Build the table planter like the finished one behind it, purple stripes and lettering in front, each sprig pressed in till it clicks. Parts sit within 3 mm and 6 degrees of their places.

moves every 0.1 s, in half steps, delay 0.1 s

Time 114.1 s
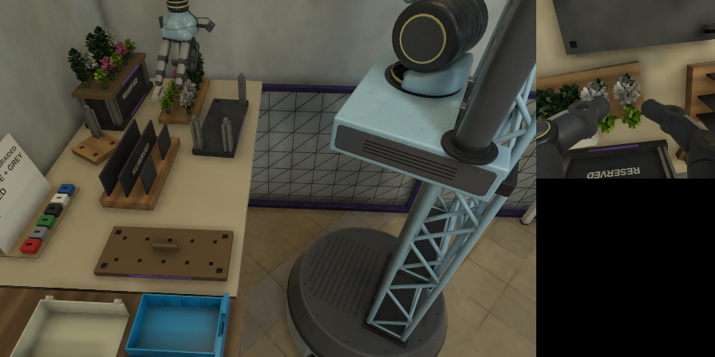C545 R435635507500600496472496404033t500471676i530623658m500527678r470625657e518485489

R397504454501510502500i500501499
R397504455501510502500
R398506455501512502500
R397504454501512502500
R397504454501512502500
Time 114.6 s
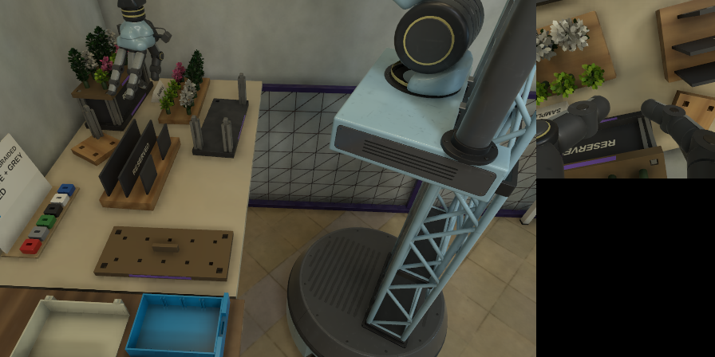C545 R407637495499600496462496408033t500471676i530625656m500527678r470625657e500497481

R398506455501510502500
R399506455500510500500
R399506455502512499500
R398506455503512501500
R400510456501510502500
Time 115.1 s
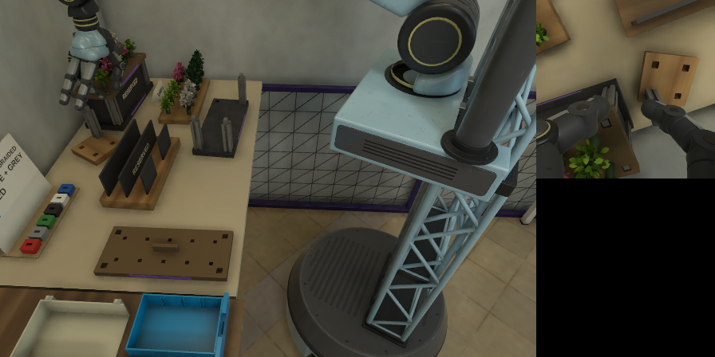C545 R379638483500600497452497412033t500471676i530625656m500527678r470625657e483513471

R419514465501508502500
R444518477501506502500
R470512487
hold
hold
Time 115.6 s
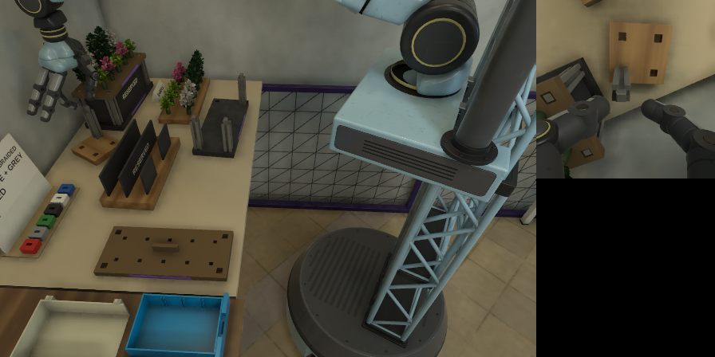C545 R363642476499600497447497415033t500471676i530625656m500527678r470625657e471532463

hold
hold
R500500500
R503510501
R506532504501500502500
R509550505t500502500m500497500
